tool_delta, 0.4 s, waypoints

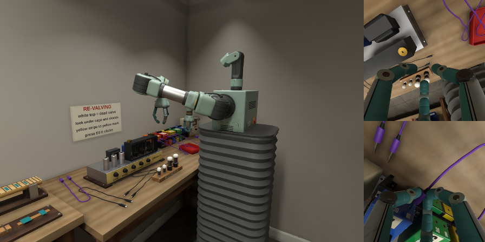R 62 397 1724, -4 100 2, -44 0 -90, 7, tips 0 -15 145, 9 7 144, -1 8 142. L -123 217 1215, 0 100 0, 52 0 86, 31, tips 0 24 147, 20 -12 146, -20 -12 146. Base. Camera 482, 0 17 98, 100 -1 0

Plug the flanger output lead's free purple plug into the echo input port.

R482498501500500500512t500526484i472482475m521481478 L500500500500500500501t500500500i500500500m500500500 B500500500
